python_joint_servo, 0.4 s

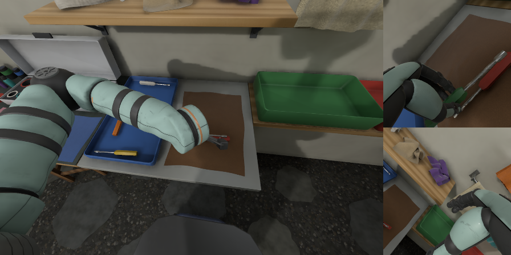R joints 170 62 -77 89 -121 147 -170, 330 -96 544, 0 0 -100, 100 0 0, 81, tips 13 -10 103, 18 89 104, 3 90 105. L joints 94 45 -77 131 91 -122 150, 445 44 64, 0 0 -100, -100 -4 0, 13, tips 12 -27 104, 20 -52 106, 3 -52 105. Torso joints 141. Base. Head 9 41. Camera 212 12 455, 54 11 -83, 14 -99 -4
right.servo_j([2.968, 1.074, -1.347, 1.551, -2.118, 2.562, -2.965])
right.gripper.move(0.081)
right.move_thumb(0.013, -0.010, 0.103)
right.move_index(0.018, 0.089, 0.104)
right.move_middle(0.003, 0.090, 0.105)
left.servo_j([1.649, 0.779, -1.336, 2.290, 1.587, -2.137, 2.610])
left.gripper.move(0.013)
left.move_thumb(0.012, -0.027, 0.104)
left.move_index(0.020, -0.052, 0.106)
left.move_middle(0.003, -0.052, 0.105)
torso.move(0.141)
base.move(0.000, 0.000, 0.000)
head.move(0.149, 0.719)

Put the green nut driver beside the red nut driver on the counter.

left.servo_j([1.593, 0.728, -1.389, 2.273, 1.495, -2.132, 2.640])
left.gripper.move(0.000)
left.move_thumb(0.017, -0.054, 0.092)
left.move_index(0.016, -0.030, 0.096)
left.move_middle(0.003, -0.042, 0.100)
head.move(0.147, 0.720)
